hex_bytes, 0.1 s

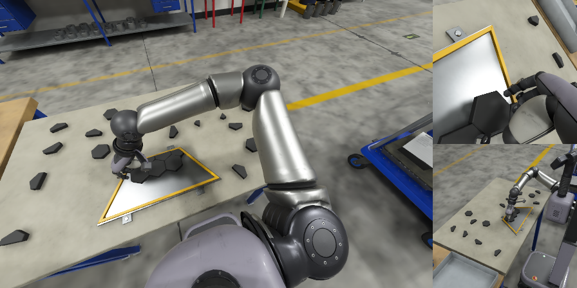R -252 439 167, 14 99 5, -92 15 -36, 44, tips 13 1 104, 12 78 106, 5 36 59, -8 35 52. Base. Head -21 58. Camera 470, 0 85 53, 100 0 0

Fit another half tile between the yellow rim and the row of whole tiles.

7F87F07BB8008008007168008008008008008008008008008007F980F800800800800800
